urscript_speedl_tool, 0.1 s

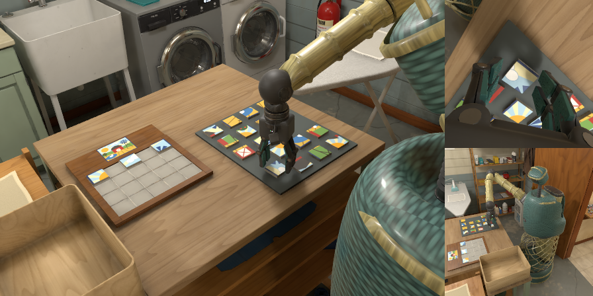R 91 745 930, 1 100 0, -89 1 46, 62. Base. Camera 794, -5 59 80, 100 8 0

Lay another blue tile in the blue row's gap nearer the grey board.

speedl(in_tool([-0.020, 0.017, 0.003, 0.00, 0.01, 0.93]), a=5)
rq_move(115)
set_base([0.000, 0.000, 0.00])
